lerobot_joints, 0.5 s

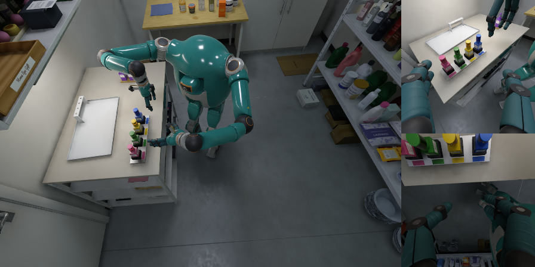R joints 102 60 -57 116 108 -102 -127, 378 -122 1086, 0 1 -100, -87 -49 -1, 60, tips 0 -39 146, 12 38 146, -12 38 146. L joints 77 47 -32 76 -59 83 -153, 528 54 1109, -15 -86 -50, -97 23 -10, 126, tips 0 75 145, 12 -74 147, -12 -74 147. Torso joints 466. Base. Camera 853 464 1874, -45 -27 -85, -44 89 -5
{"right_j1.pos": 101.9, "right_j2.pos": 59.9, "right_j3.pos": -57.3, "right_j4.pos": 116.3, "right_j5.pos": 108.3, "right_j6.pos": -101.7, "right_j7.pos": -127.4, "right_grip.pos": 47, "right_thumb_x.pos": 0.0, "right_thumb_y.pos": -38.9, "right_thumb_z.pos": 145.5, "right_index_x.pos": 11.5, "right_index_y.pos": 37.7, "right_index_z.pos": 146.4, "right_middle_x.pos": -11.5, "right_middle_y.pos": 38.1, "right_middle_z.pos": 146.3, "left_j1.pos": 76.7, "left_j2.pos": 46.9, "left_j3.pos": -32.2, "left_j4.pos": 76.4, "left_j5.pos": -58.9, "left_j6.pos": 82.5, "left_j7.pos": -153.2, "left_grip.pos": 100, "left_thumb_x.pos": 0.0, "left_thumb_y.pos": 75.0, "left_thumb_z.pos": 145.4, "left_index_x.pos": 11.5, "left_index_y.pos": -74.0, "left_index_z.pos": 146.6, "left_middle_x.pos": -11.5, "left_middle_y.pos": -74.0, "left_middle_z.pos": 146.6, "t1.pos": 465.8, "forward.pos": 0.0, "left.pos": 0.0, "turn_left.pos": 0.0}

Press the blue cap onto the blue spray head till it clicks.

{"done": true}
